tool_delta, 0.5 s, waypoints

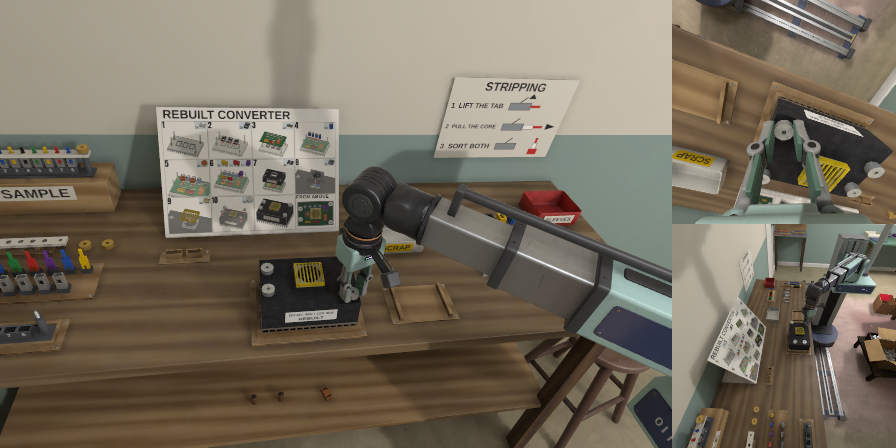R 93 645 573, 0 100 0, -85 0 -53, 23. Base. Camera 753, 6 64 76, 100 -9 0

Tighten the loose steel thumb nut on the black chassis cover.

R499500499500500659477 B500500500
